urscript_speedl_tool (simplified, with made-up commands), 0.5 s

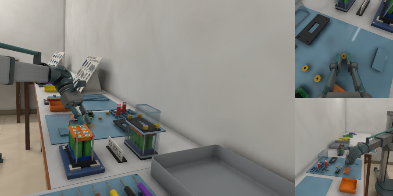R -219 264 759, 61 70 -36, -51 0 -86, 14. Base. Camera 1086, 2 19 98, 100 -9 0

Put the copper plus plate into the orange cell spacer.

speedl(in_tool([0.000, 0.001, 0.000, 0.00, -0.01, 0.00]), a=5)
rq_move(105)
set_base([0.000, 0.000, 0.000])
